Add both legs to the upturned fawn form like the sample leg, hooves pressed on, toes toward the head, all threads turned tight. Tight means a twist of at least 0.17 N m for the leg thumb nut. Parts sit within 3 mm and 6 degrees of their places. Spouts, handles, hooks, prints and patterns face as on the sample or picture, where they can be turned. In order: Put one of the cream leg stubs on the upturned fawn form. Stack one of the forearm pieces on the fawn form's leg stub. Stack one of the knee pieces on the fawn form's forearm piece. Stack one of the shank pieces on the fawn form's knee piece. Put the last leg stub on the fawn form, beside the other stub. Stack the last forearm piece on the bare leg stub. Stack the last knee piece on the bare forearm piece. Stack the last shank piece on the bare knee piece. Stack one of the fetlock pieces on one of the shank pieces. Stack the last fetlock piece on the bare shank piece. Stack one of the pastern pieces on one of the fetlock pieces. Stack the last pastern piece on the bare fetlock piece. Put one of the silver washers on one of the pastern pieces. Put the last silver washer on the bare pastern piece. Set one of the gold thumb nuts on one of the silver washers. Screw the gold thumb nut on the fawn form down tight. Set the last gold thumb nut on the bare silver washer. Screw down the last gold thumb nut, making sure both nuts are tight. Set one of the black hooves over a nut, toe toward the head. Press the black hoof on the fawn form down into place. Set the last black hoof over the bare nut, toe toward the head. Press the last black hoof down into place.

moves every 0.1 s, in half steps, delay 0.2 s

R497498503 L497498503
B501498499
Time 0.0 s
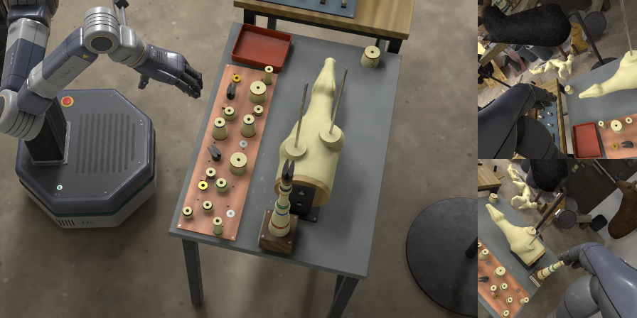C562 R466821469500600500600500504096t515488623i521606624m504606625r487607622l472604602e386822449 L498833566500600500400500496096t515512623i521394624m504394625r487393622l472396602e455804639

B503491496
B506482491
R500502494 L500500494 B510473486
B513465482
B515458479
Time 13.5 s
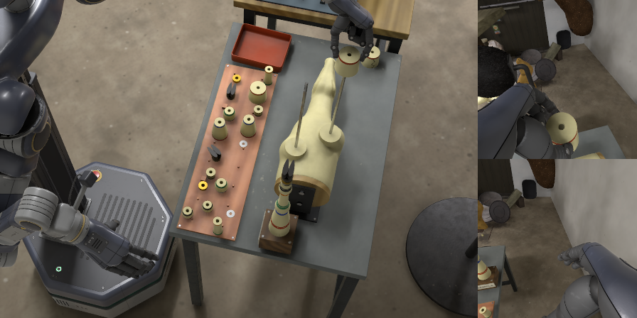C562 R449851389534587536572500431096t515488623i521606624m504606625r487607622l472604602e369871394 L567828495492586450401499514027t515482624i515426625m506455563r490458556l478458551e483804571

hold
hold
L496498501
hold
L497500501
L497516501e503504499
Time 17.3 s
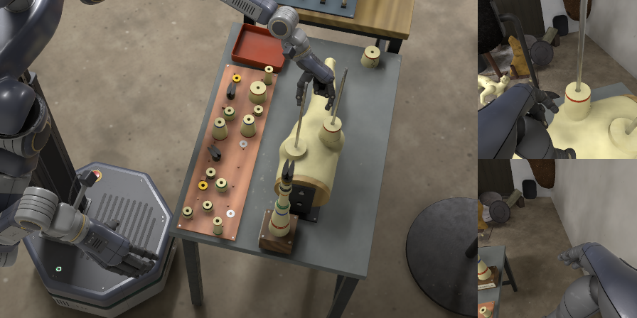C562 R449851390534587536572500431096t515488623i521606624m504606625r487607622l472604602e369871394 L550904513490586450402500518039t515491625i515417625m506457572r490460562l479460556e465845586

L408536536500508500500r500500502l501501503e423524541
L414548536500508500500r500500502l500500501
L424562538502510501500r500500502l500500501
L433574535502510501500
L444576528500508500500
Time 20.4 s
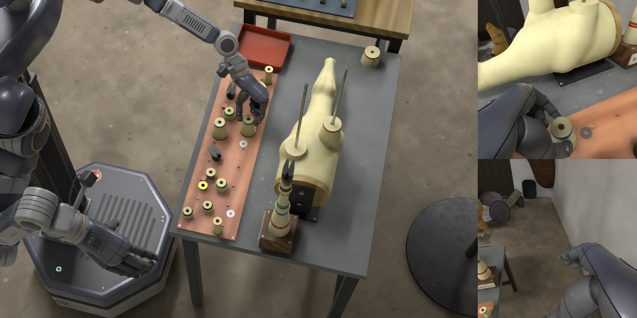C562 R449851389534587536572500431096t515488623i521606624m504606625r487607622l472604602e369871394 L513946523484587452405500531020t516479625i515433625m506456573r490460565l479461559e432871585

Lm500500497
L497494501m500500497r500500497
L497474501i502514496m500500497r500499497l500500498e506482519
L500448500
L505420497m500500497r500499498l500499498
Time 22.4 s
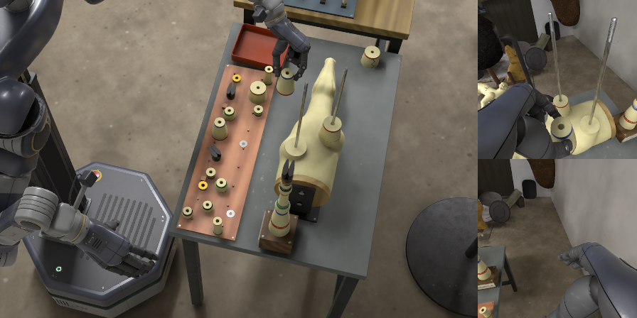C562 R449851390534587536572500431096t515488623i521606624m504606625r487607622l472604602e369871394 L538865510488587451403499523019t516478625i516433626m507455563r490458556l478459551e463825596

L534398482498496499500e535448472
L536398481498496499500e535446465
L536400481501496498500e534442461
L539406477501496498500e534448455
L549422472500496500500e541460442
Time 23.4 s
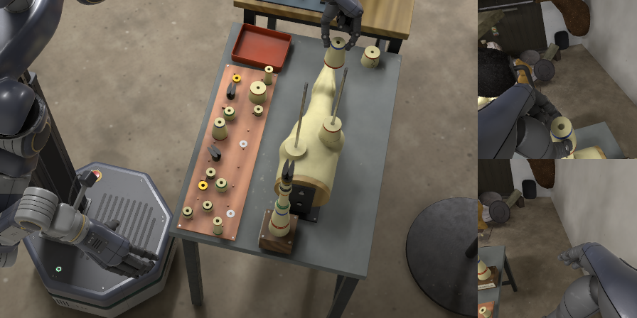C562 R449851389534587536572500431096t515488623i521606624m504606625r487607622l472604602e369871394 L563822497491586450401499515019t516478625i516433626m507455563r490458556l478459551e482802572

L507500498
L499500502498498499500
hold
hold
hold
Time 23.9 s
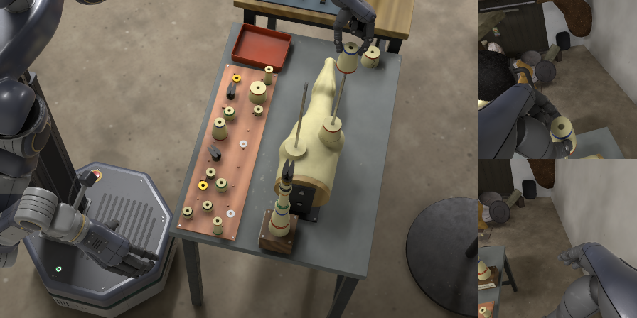C562 R449851389534587536572500431096t515488623i521606624m504606625r487607622l472604602e368871394 L567822495493586450401500514019t516478625i516433626m507455563r490458556l478459551e484802569

L498502499
L500504500
L500506500
L497508501
L497508501
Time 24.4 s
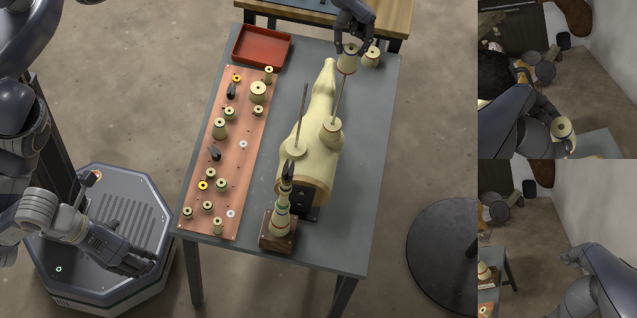C562 R449851389534587536572500431096t515488623i521606624m504606625r487607622l472604602e369871394 L567823495493586450401500514019t516478625i516433626m507455563r490458556l478459551e484803569

L497508501502500501500
L497506501
L497506501
hold
hold
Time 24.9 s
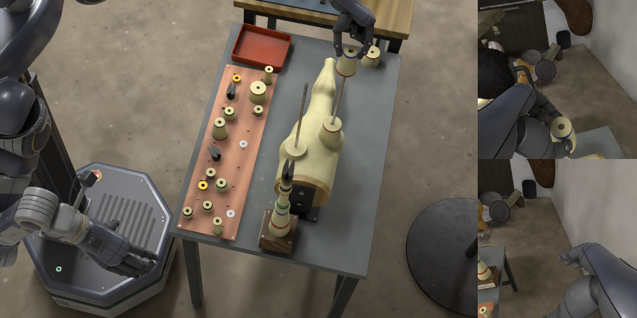C562 R449851389534587536572500431096t515488623i521606624m504606625r487607622l472604602e369871394 L567826495492587451401499514019t516478625i516433626m507455563r490458556l478459551e484804569

L497498501
hold
L497502501
L497520501
L497542501e500520506
L497566501e499528510
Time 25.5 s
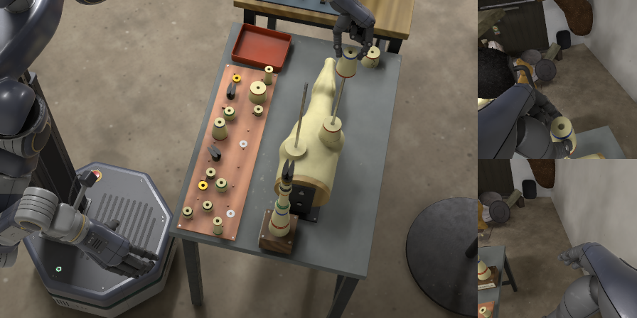C562 R449851389534587536572500431096t515488623i521606624m504606625r487607622l472604602e369871394 L567828495492587451401499514019t516478625i516433626m507455563r490458556l478459551e484805570

L497584501e499542510
L497592501e497550509
L497592501e499548504
L497592501e497548501
L497592501e496550499
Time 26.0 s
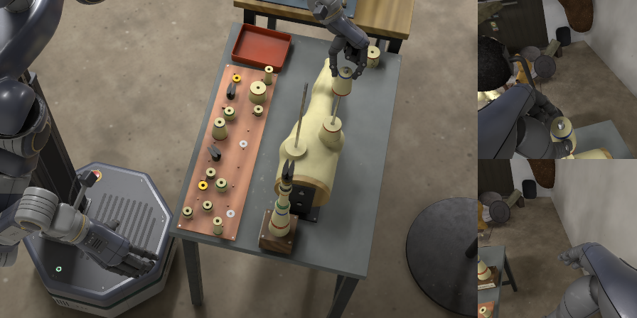C562 R449851390534587536572500431096t515488623i521606624m504606625r487607622l472604602e369871394 L567850495492587451401499514019t516478625i516433626m507455563r490458556l478459551e483816573

L497592501e495550496
L497590501e496548492
L497582501e494546492
L497574501e495542490
L497560501e495532490
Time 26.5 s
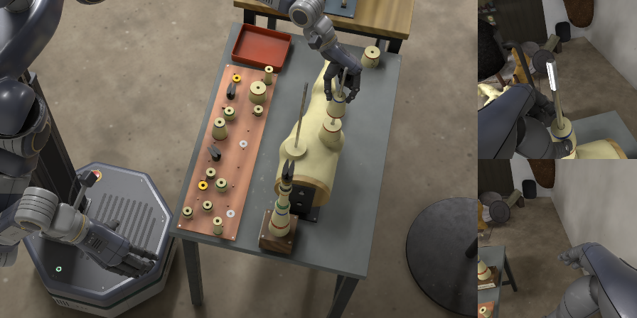C562 R449851389534587536572500431096t515488623i521606624m504606625r487607622l472604602e369871394 L567876495492587451401499514019t516478625i516433626m507455563r490458556l478459551e482829572

L497546501e497524490
L497528501
L497516501
hold
hold
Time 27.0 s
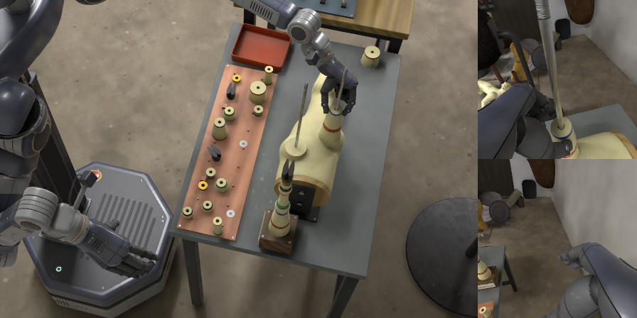C562 R449851389534587536572500431096t515488623i521606624m504606625r487607622l472604602e368871394 L567887495492587451401499514019t516478625i516433626m507455563r490458556l478459551e481835570

Lt500486497i501513497r500499500l500499499
Lt500494499i500506499l500499500
L499500504t500501500i500499500r500501500l500501500
L499500508t500502500i501499500r500501500l500501501
L502496526t500503500i501497500
L500492544t500504500i500496500
L483498557500494500500t500508500i500489500m500501504r500501502l501501502
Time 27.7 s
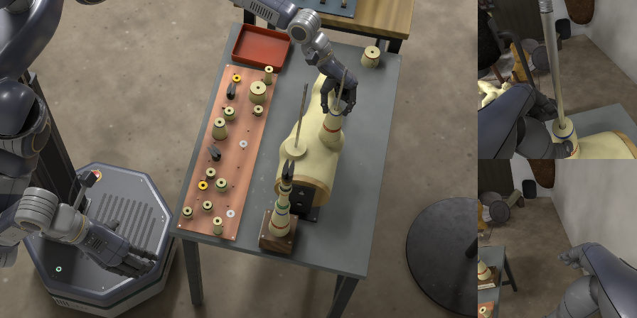C562 R449851389534587536572500431096t515488623i521606624m504606625r487607622l472604602e369871394 L568887497492587451401499514022t516481625i516431626m507455563r490458556l478459552e481836571

L461512559503488499500t499508500i499488500m500502507r500501506l501502503e466496558
L433528528504482499500t499505500m500502507l501501505
L413542494504480501500m500500506
L403550476503478503500m500499505r500500502l500500503
L403550474503476503500r500500502l501501502
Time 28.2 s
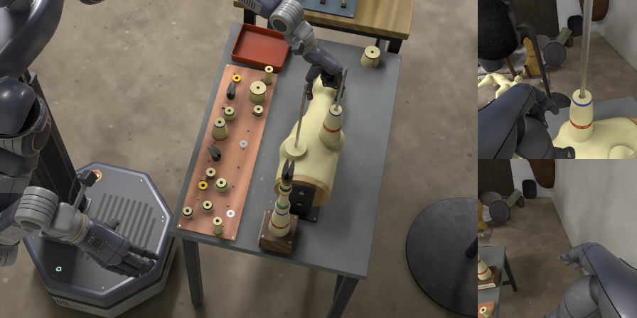C562 R449851390534587536572500431096t515488623i521606624m504606625r487607622l472604602e369871394 L555893506498588453400499502036t515489625i515418626m507457570r490459562l478461556e472835584

L405550474506476502500r500500502l500500502
L407550475506476502500r500500502
L409550476504476499500m500500501r500500502l500500501
L412552474506476500500e459574471
L413554469506474502500e467568461
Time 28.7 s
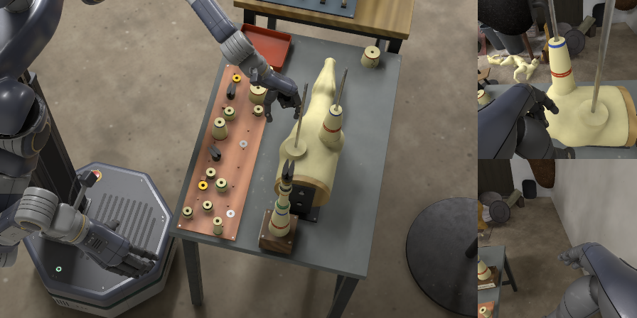C562 R449851389534587536572500431096t515488623i521606624m504606625r487607622l472604602e369871394 L529907499507590457402498479037t515489625i515418626m507456574r490459565l478461559e460855584

L415558465506472502500e468568451
L417560464506472502500e469566443
L420560462506472502500e469560435
L422564461506470500500e468556426
L425564460506470500500
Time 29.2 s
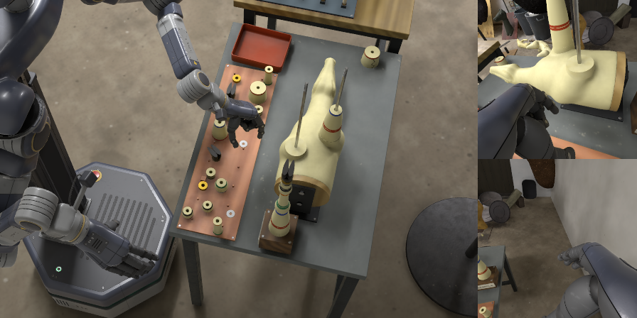C562 R449851389534587536572500431096t515488623i521606624m504606625r487607622l472604602e369871394 L507923490516592464411498454037t515489625i515418626m507456574r490459566l478461559e450873571

L431562462506474502500
L440558465506476502500
L462554475504482501500e481520445
L480548483502490501500
L497534490
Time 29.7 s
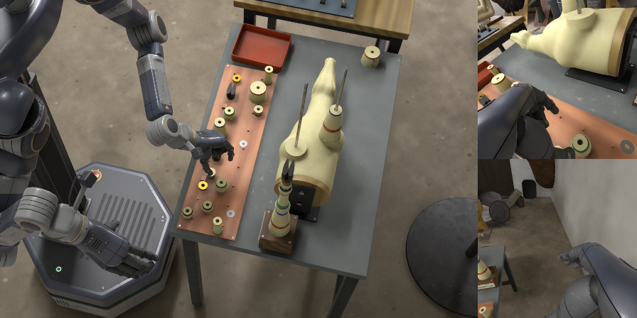C562 R449851389534587536572500431096t515488623i521606624m504606625r487607622l472604602e369871394 L490940480523594474425500434037t515489625i515418626m507456574r490459566l478461559e441883551

L501520496
L500508500
hold
hold
hold
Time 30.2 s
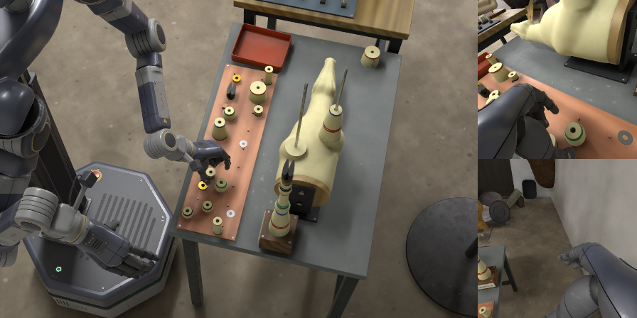C562 R449851389534587536572500431096t515488623i521606624m504606625r487607622l472604602e369871394 L490946478523594475426500433037t515489625i515418626m507456574r490459566l478461559e441884548

L505516497t500497500i500503500
L509532492t500496500i500504500
L510538489i500505500
L510538489t500496500i500505500
L506528494t500496500i500506500
L503516497t500496500i500506500
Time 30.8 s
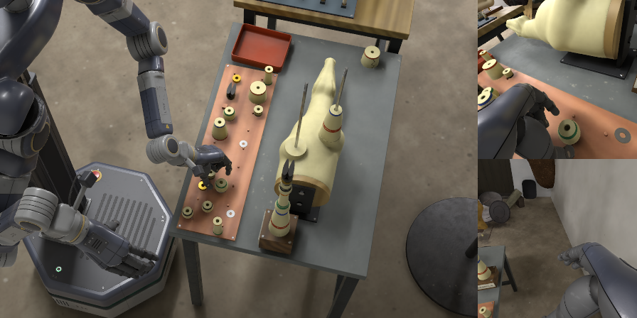C562 R449851389534587536572500431096t515488623i521606624m504606625r487607622l472604602e369871394 L492952476523594475426500433031t515486625i515422626m507456574r490459566l478461559e444883544

Lt500495500i500507500
L499502502t500495500i500507500
Lt500499500i500504500
Lt500495499i501506499m500500499
Lt500489498i501511497m500500497r500500497l501499498
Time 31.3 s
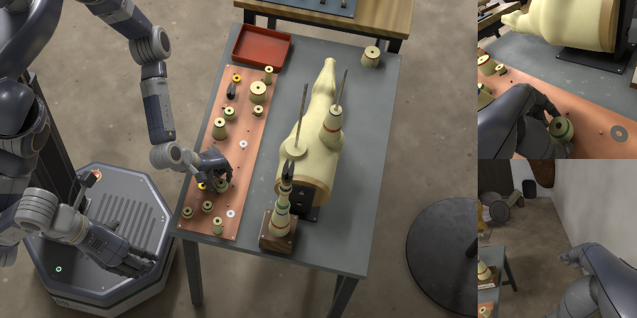C562 R449851389534587536572500431096t515488623i521606624m504606625r487607622l472604602e369871394 L493956475523594475426500433023t515481625i515430626m507456574r490459566l478461559e445883542

Lt501484497i502515496
Lm500500497r500500497l501499497
Lm500500497r500500497
Lt501490498i501509498m500500497l500500498
L499498502t500492499i500507499m500500497r500500497l500500498
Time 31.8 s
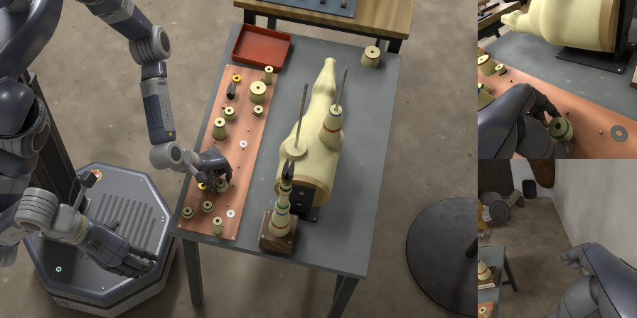C562 R449851389534587536572500431096t515488623i521606624m504606625r487607622l472604602e369871394 L493956475523594475426500433021t515480625i515432626m507456571r490459563l479460557e445883542

Lm500500497l500500498
Li501508498m500500497r500499498l500499498
hold
L501500503
hold
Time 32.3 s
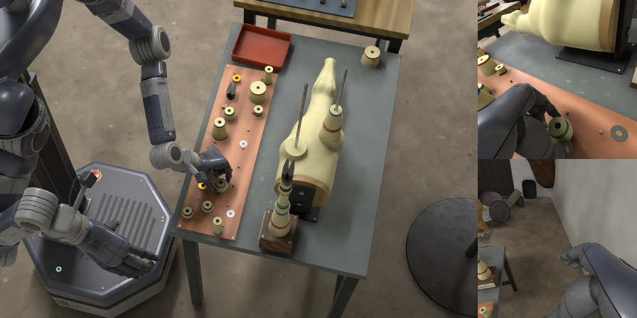C562 R449851389534587536572500431096t515488623i521606624m504606625r487607622l472604602e369871394 L493956475523594475426500433022t515480625i515431626m507456566r490459559l478459554e445883542

hold
hold
L499474502e505498510
L501446504e502498518
L508420507499502502500e502498526
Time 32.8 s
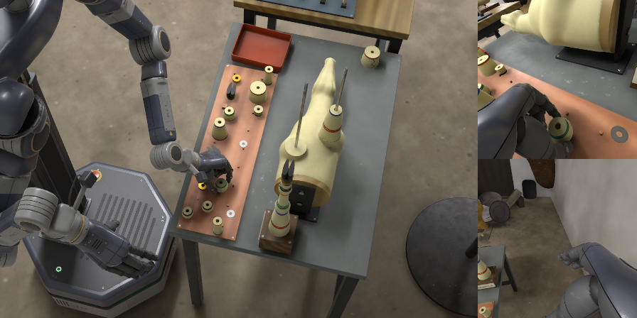C562 R449851389534587536572500431096t515488623i521606624m504606625r487607622l472604602e369871394 L493954475523594474425500433022t515480625i515431626m507456566r490459559l478459553e445883543

L516404510499506502500t501490498i501509498m500499499r500499499l500500499e507494530
L530400517500512500500t501488498i501511498m500499498r500499498e516488535
L544404521501516498500t501487497i501512497l500499498e521484539
L551408524500518500500t501486497i501514496e527478539
L552408526500518500500t501488498i502512497m500500499r499499499e534474537
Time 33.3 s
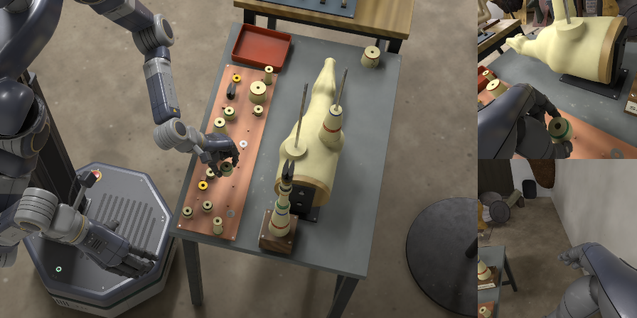C562 R449851389534587536572500431096t515488623i521606624m504606625r487607622l472604602e369871394 L498932478521594473421500438022t515480625i515431626m507455564r490458557l478459552e447882550

L552408526500518500500t501492499i502508499e537470536
L551408524500518500500i501507499m500500501e538468532
L551408524498518499500r500500501l501501501e538464530
L551408524498518499500r500501501e540460531
L553408524501520498500e542456527
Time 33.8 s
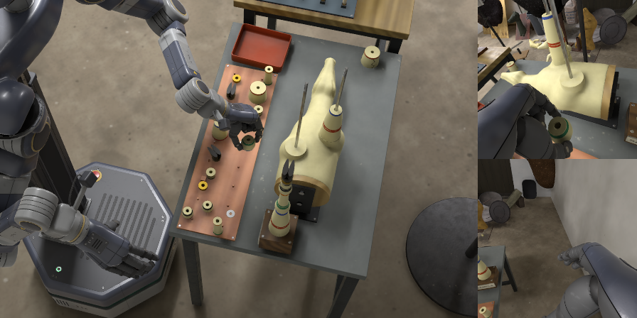C562 R449851389534587536572500431096t515488623i521606624m504606625r487607622l472604602e369871394 L514904485515594469411500454022t515480624i515431626m507455564r489457557l478458551e458872561

L552408526501520498500e540454524
L550408526500518500500e538450524
L551408524498518499500e538446519
L551408524498518499500e536446518
L551408524500518500500e535444514
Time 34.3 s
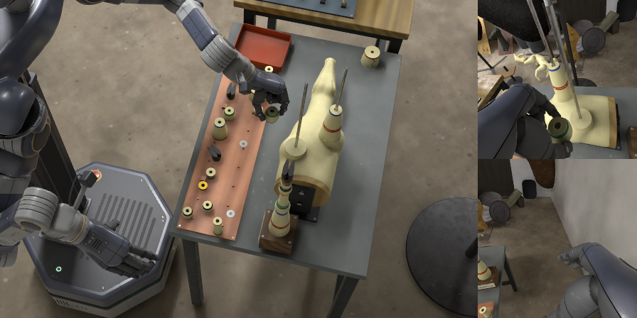C562 R449851389534587536572500431096t515488623i521606624m504606625r487607622l472604602e369871394 L529879491510594467404500471022t515480624i515431626m507455564r490458558l479459552e469859568

L553408524500518500500e534442512
L551408524498518499500e530440510
L550408526498518499500
L550408526501518498500
L552410522501518498500
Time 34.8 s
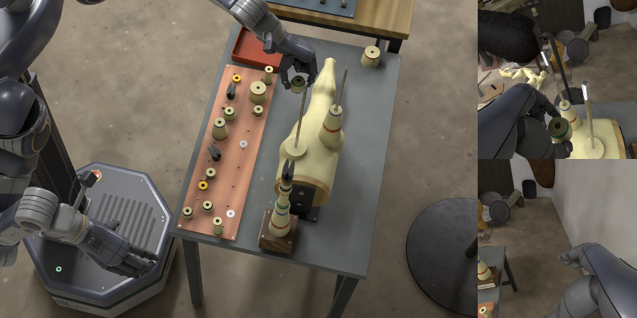C562 R449851389534587536572500431096t515488623i521606624m504606625r487607622l472604602e369871394 L543853497504594466401500489022t515480624i515431626m507455564r490458558l479459552e477843571

L556412517500518500500
L562428504500520500500e530436472
L564448486499520497500e530442462
L556472477499516497500t500492499i502509498m500500501
L545490473501512498500t500490498i502511497m499500500
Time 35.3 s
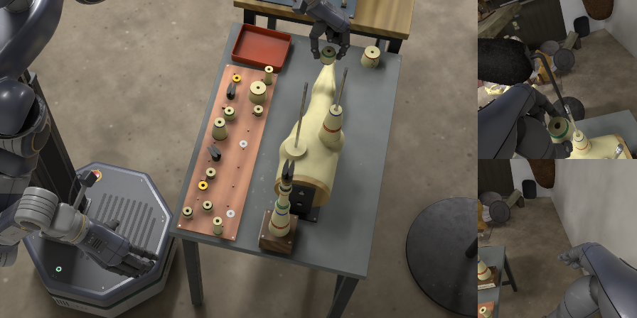C562 R449851390534587536572500431096t515488623i521606624m504606625r487607622l472604602e369871394 L558834500498594466400500505022t515480624i515431626m507455564r490458558l479459552e484829568

L529500478501508498500t500488498i502512497m500500499r500499499l500499499
L515502488t500489498i501510498
Lt500491499i500508499
L499500502500500500500t500492499i500507499
Lt501492499i501508498m500500501r500500501l501501501
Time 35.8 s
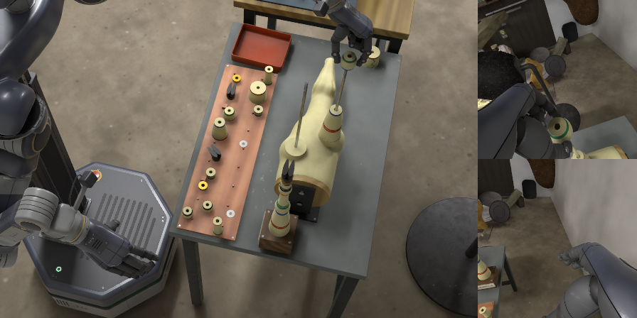C562 R449851389534587536572500431096t515488623i521606624m504606625r487607622l472604602e368871394 L567832494496594466401501514022t515480624i515431626m507455564r490457557l478458551e489822558

hold
hold
hold
L496500501
hold
